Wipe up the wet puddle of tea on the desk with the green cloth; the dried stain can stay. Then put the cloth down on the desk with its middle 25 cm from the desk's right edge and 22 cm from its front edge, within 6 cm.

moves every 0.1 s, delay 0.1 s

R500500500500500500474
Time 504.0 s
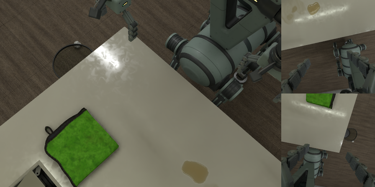C568 R481680379500600500430500571116e501637460 L584689335500600500430500571116e668642343

R497505494499499501500
R493512484497498503500
R489520474495498504500
R486525467493497505500e489516487
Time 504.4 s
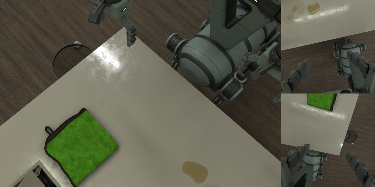C568 R479685373497600496428500570109e500639457 L584689335500600500430500571116e668642343

R484528464491497507500
R483530462491497507500
R483530461491496507500
R483529460491496507500
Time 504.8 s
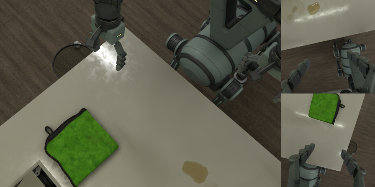C568 R471698357488598484425501566090e496647450 L584689335500600500430500571116e668642343

R483529461491496507500
R483529461491496507500
R483530461490496508500e498515481
R483530460490497508500
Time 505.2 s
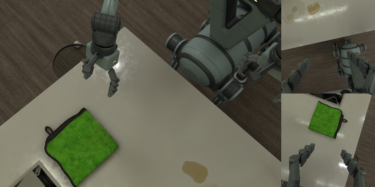C568 R464711339479593471421501561090e494654441 L584689335500600500430500571116e668642343

R483530461491497507500
R482530462492496507500
R483532462491496507500
R484533463491497507500
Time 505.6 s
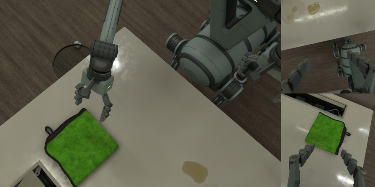C568 R456725323472587458417501556090e494665431 L584689335500600500430500571116e668642343

R486533467493498505500e500535479
R488532472496498503500
R490529479
R493523484
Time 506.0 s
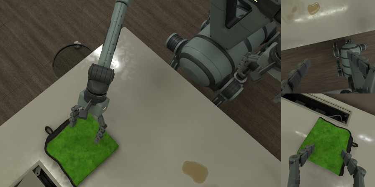C568 R451739310470583453416500554090e496680420 L584689335500600500430500571116e668642343

R496514491
hold
R500500499
hold
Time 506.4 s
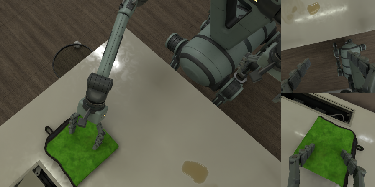C568 R450742308469582452416500554090e497684417 L584689335500600500430500571116e668642343

hold
R500503500
R500507500
R500509500
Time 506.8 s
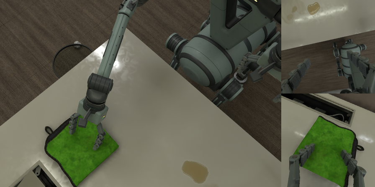C568 R450744308469582452416500554090e497685417 L584689335500600500430500571116e668642343

R499508500
R499507501
R500506500
hold
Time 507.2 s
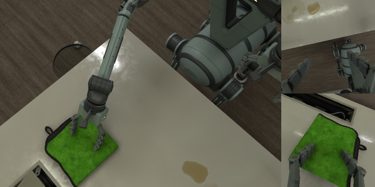C568 R450746308469582452416500554090e497686417 L584689335500600500430500571116e668642343

R500504500500500500500
hold
hold
R500503500500500500460
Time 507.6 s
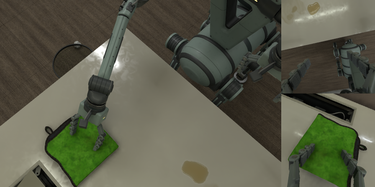C568 R450746308469582451416500554090e497686417 L584689335500600500430500571116e668642343

R500503500500500500490
R500504500501500500490
R500505500501500500490
hold
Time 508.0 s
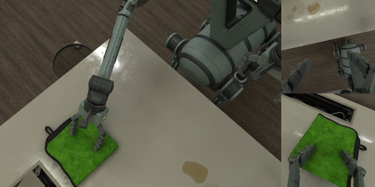C568 R450746308468581451416500554081e497686417 L584689335500600500430500571116e668642343

R500506501500500499490
R501507500501500499490
R501506500501500500490
R501508500501500500490
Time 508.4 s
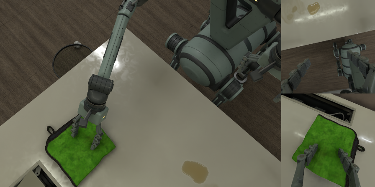C568 R450746308468581451416500554069e497686418 L584689335500600500430500571116e668642343

R500508500501500499490
R500508500501500499490
R501509500501500499490
R501509501501500499490
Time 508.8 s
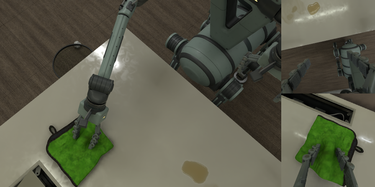C568 R450745308468581451416500554050e497685418 L584689335500600500430500571116e668642343

R500508501501500499490
R500508500501500499490
R501508500501500499490
R501508500502500499490
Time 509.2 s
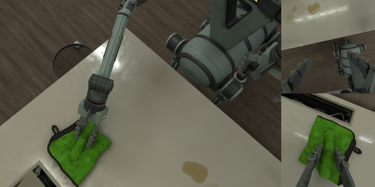C568 R450745308468581451416500554030e497685418 L584689335500600500430500571116e668642343

R500508501502500500490
R501508500501500500490
R501507500501500499490
R501507500501500499490
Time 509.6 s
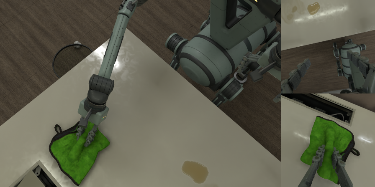C568 R450745308468581451416500555018e497685417 L584689335500600500430500571116e668642343

R501507500501500499491
R501507501501500499491
R501507500501499499492
R501507500501499499492
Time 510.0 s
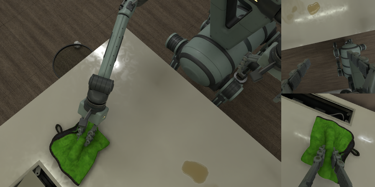C568 R450745308468581451416500554016e497685418 L584689335500600500430500571116e668642343

hold
R501507501501500500500
hold
hold
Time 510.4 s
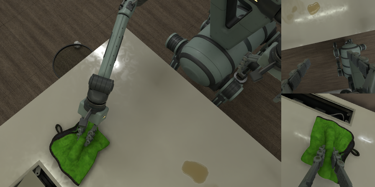C568 R450745308468581451416500555016e497685418 L584689335500600500430500571116e668642343

hold
hold
hold
hold
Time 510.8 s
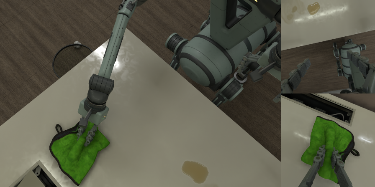C568 R450745308468581451416500555016e497685418 L584689335500600500430500571116e668642343

R504494499501498499500 L509498496
R508481498501497499500 L519496492
R515468496500495499500 L525494490
R523461494499493500500 L527493490
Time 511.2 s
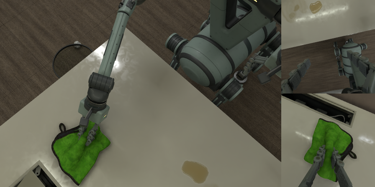C568 R455735307472582450413501550016e497681418 L593687332499600500430500572116e674646343

R533468492499493500500 L524494491
R542478490499492499500 L519496492
R547489488499492499500 L511498495
R549496488499493499500
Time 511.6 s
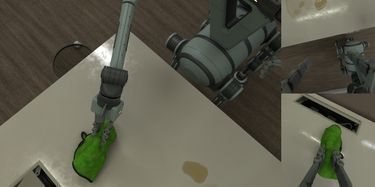C568 R471727303477581446409501542016e499673419 L600686329499600500430499572116e680651343

R550500488499493499500
R550500487499493500500e511491494
R550500487499493500500e513491492
R550500488499492499500e513493491
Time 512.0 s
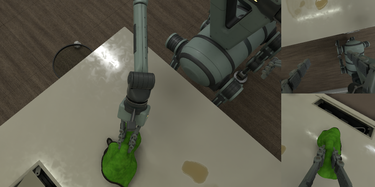C568 R493727297481580444406502534016e504669416 L600686329500600500430500571116e679651343

R549500488499492499500
R550500488499493499500
R550499488499493499500
R550500488499492499500
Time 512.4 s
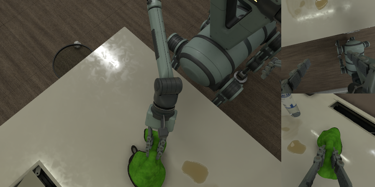C568 R518727291489580441403504523016e511668412 L600686329500600500430500571116e679651343

R549501488499492500500
R549504488499493500500
R546513488498493499500
R540523490498494499500
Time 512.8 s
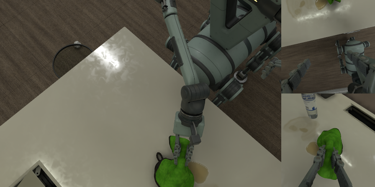C568 R536730286494579439401504515016e519669405 L600686329500600500430500571116e679651343

R529530493
R520531496500498500500
R512526497e509509492
R506519499500500500500e506506495
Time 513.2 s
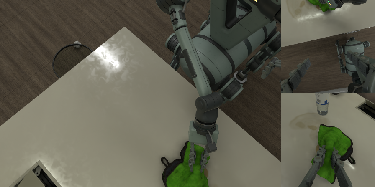C568 R546742284496578438401504513016e524674401 L600686329500600500430500571116e679651343

R503512500e502505497
hold
hold
hold
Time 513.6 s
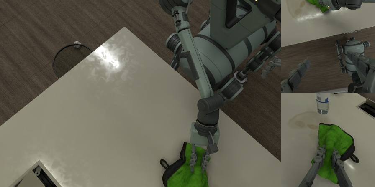C568 R546742284494578437401503513016e525674400 L600686329500600500430500571116e679651343

hold
hold
hold
L499501498
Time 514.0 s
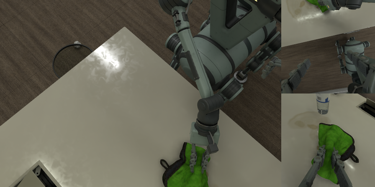C568 R546742284494578437401503513016e525674400 L600686329500600500430500571116e679651343

hold
hold
hold
R506508498
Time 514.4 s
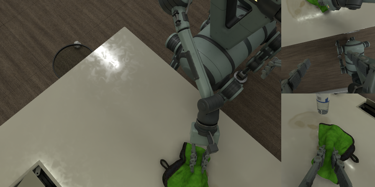C568 R546742284494578437401503513016e525674400 L599686329500600500430500571116e679651343

R512507492
R516506496
R515506508
R508506518 L500500499
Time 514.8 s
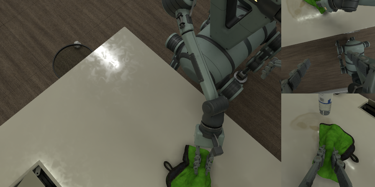C568 R551742283494578437401503513016e528673400 L599686329500600500430500571116e679651343

R496506522
R485505520
R477505514
R475504504
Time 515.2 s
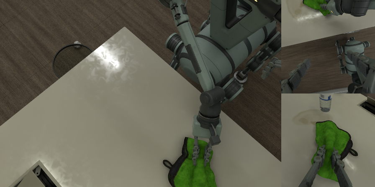C568 R546743290496578437401505513016e521669405 L600686329500600500430500571116e679651343

R477504493
R483503484
R493503478
R503504476
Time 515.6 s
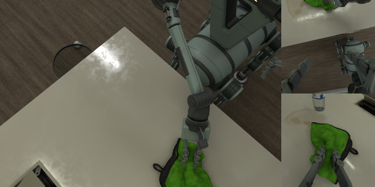C568 R540743283496579439401505513016e520676402 L599686329500600500430500571116e679651343

R511504477
R518503481
R523504487
R525504495
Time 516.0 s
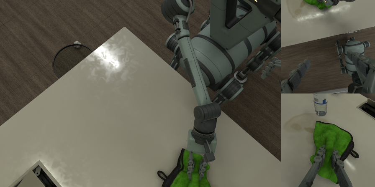C568 R546743277495579438401504513016e530682396 L599686329500600500430500571116e679651343

R524504505
R519504514
R509504522
R498504525
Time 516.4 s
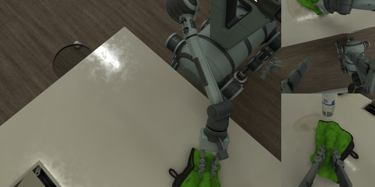C568 R554743282495578437401504513016e530676398 L600686329500600500430500571116e679651343

R490504525
R483505521
R478505516
R481505511
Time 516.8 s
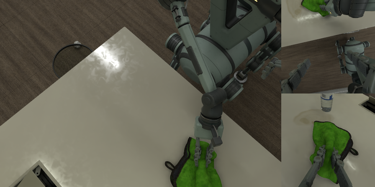C568 R547743291496578437401505513016e521670404 L600686329500600500430500571116e679651343

hold
R496504502
hold
hold
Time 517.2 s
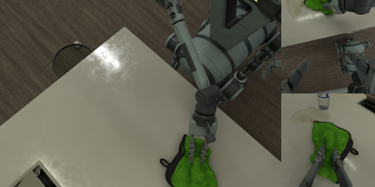C568 R546743291496578438401505513016e520670405 L599686329500600500430500571116e679651343

R497489503501501501500
R494476506502503501500
R490464510502505500500
R485458514501506500500
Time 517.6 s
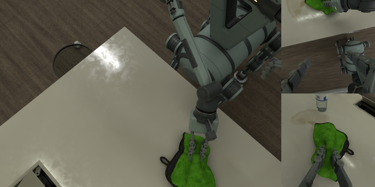C568 R544734294493579439402504517016e519664408 L599686328500600500430500571116e679651343

R478462523501507501500
R472472531501508501500
R467484536502508500500e483475531
R465494538502508500500
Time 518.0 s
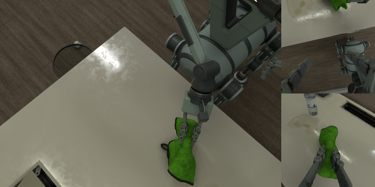C568 R532721306486580441404503528016e513653420 L599686329500600500430500571116e679651343

R464499539501508500500
R463501540502508501500
R463501540502508501500e484488533
R463501540502508500500e486489534
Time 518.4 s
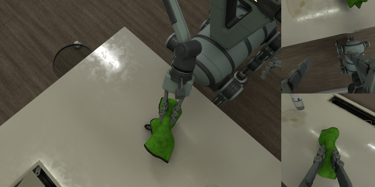C568 R517721324479580444407502537016e504647435 L599686329500600500430500571116e679651342

R463501541502508500500
R463501540502508501500
R463501540502508501500
R464505539502508500500e489497533
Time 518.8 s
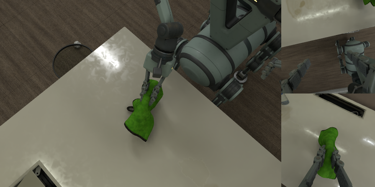C568 R499722344473581449412501548016e497644451 L599686329500600500430500571116e679651343

R468516535501508500500e485506527
R474528529501507501500e479519519
R483537518e477528508
R492537508e483526498
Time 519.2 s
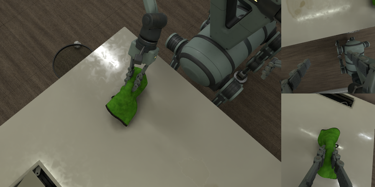C568 R490732354470582451415500553015e488652461 L599686329500600500430500571116e679651343

R497530502
R500522501
R501512501
hold
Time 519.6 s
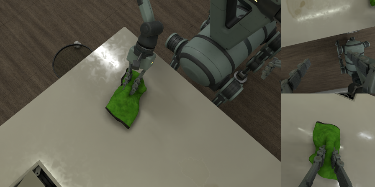C568 R489741354469581451415500553015e486657459 L600686329500600500430500571116e679651343

hold
hold
R499503500501502499540
R499502500501501499540
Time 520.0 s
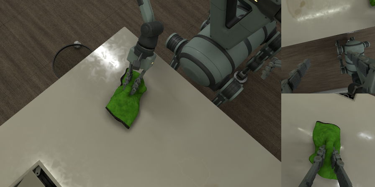C568 R489741354469582451416500554015e486657459 L600686329500600500430500571116e679651343

R500501500501501500540
R500500500501501500540
R500500500500501500540
R499498500500500500540
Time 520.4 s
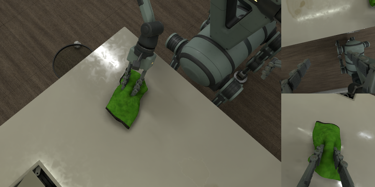C568 R489741355469582452416500554049e486656459 L599686329500600500430500571116e679651343

R500496500500500500540
R502489502500500500535
R503483505
R504475508
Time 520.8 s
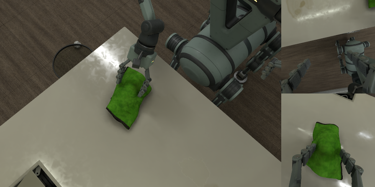C568 R490737356469582451416500554090e486655461 L599686329500600500430500571116e679651343

R504468511
R503463515e507485523
R501460518e507485526
R500461519e505489527
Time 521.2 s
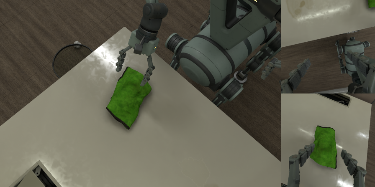C568 R491721362469582451416500554090e489649471 L599686329500600500430500571116e679651343

R499466518e504493525
R498473516
R497479512
R498488506
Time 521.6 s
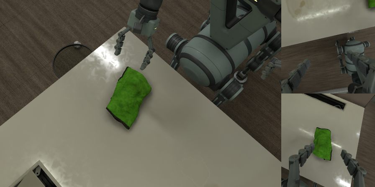C568 R490708369469582451416500554090e490647481 L599686329500600500430500571116e679651343

R499497502
hold
hold
R500500500
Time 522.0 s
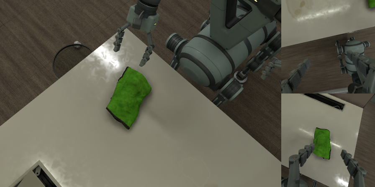C568 R490707370469582452416500554090e490647482 L599686329500600500430500571116e679651343

hold
hold
hold
hold
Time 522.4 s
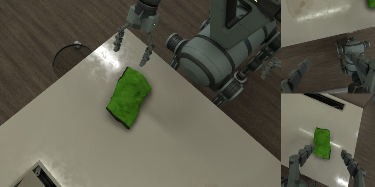C568 R490707370469582452416500554090e490647482 L599686329500600500430500571116e679651343

hold
hold
hold
hold
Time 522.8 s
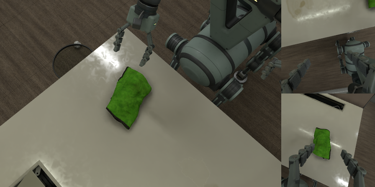C568 R490707370469582452416500554090e490647482 L599686329500600500430500571116e679651343

hold
hold
hold
hold
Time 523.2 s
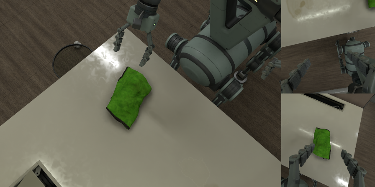C568 R490707370469582452416500554090e490647482 L599686329500600500430500571116e679651343

done
